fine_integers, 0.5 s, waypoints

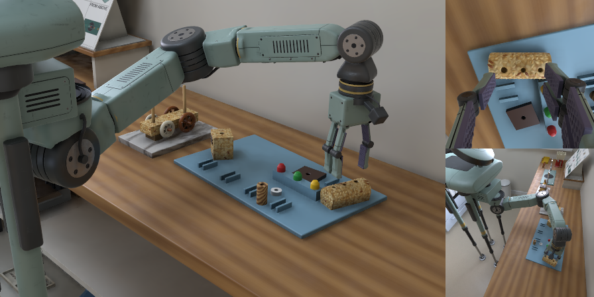R 727 -231 96, 0 0 -100, -98 20 0, 61. Base. Camera -169 -967 632, 56 72 -41, 79 -62 1
72730,-23144,9579,19847,-24347,-19,6064,0,0,0

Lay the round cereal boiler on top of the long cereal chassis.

72737,-23140,9351,11835,-29103,-3,6066,-2,-3,0
